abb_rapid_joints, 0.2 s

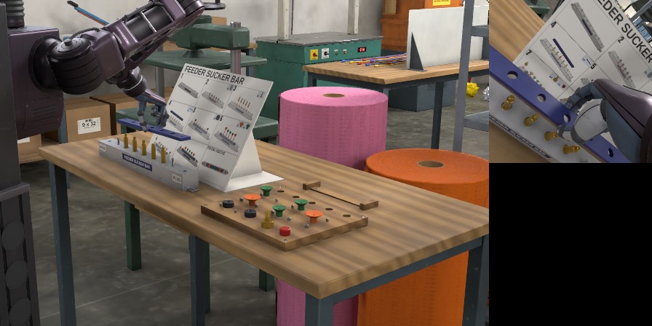R joints 114 17 -128 117 64 -73 129, 478 -46 128, 0 0 -100, 92 -39 0, 25, tips 13 21 104, 20 58 105, 6 58 105, -9 35 47, -18 35 43. Torso joints 639. Base. Camera -1039 -1154 550, 85 46 -27, 48 -88 0
MoveAbsJ [114.5,16.7,-128.4,117.3,64.2,-72.8,129.1], vmax, fine, tool0;
g_MoveTo 24.7;
Set_thumb [12.9,20.6,104.5];
Set_index [19.7,57.9,105.3];
Set_middle [5.8,58.0,104.7];
Set_ring [-8.9,35.3,47.0];
Set_little [-18.4,35.4,42.9];
Set_torso [639.2];
Set_base [0.0,0.0,0.0];

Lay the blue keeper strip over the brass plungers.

MoveAbsJ [110.8,11.0,-127.6,111.7,64.3,-72.7,130.3], vmax, fine, tool0;
g_MoveTo 10.0;
Set_thumb [14.8,40.8,98.2];
Set_index [18.4,46.8,102.4];
Set_middle [5.2,47.9,101.0];
Set_ring [-9.0,35.5,46.9];
Set_little [-18.1,35.4,42.8];
Set_base [-0.1,-0.1,0.0];
